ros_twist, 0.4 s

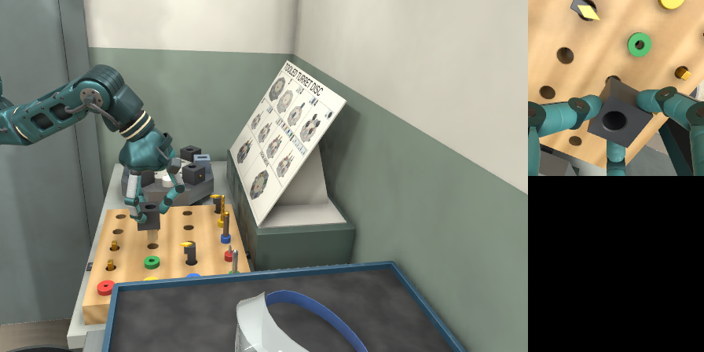R 443 -63 980, 0 -3 -100, -97 -23 1, 38, tips 0 -23 149, 26 15 152, -26 15 152. Base. Camera 636 -768 1387, 3 91 -42, 100 0 6

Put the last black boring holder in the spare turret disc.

twist: {linear: {x: 0.012, y: -0.034, z: 0.111}, angular: {x: -0.84, y: 0.20, z: 1.17}}
gripper: {position: 0.023}
thumb: {thumb_x: 0.000, thumb_y: 0.000, thumb_z: 0.000}
index: {index_x: -0.004, index_y: 0.000, index_z: -0.003}
middle: {middle_x: 0.003, middle_y: 0.001, middle_z: -0.003}
cmd_vel: {linear: {x: 0.000, y: 0.000}, angular: {z: 0.000}}
